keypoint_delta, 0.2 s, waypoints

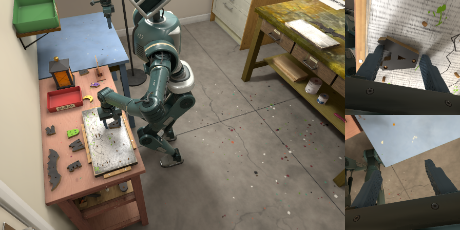R -403 799 1518, 0 100 0, -19 0 98, 70. L -303 991 819, -1 100 -1, -93 -1 -36, 59. Base. Camera 1027, 1 74 67, 100 -1 0

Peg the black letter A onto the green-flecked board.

R500501500 L500490499496500500504500504 B500500500
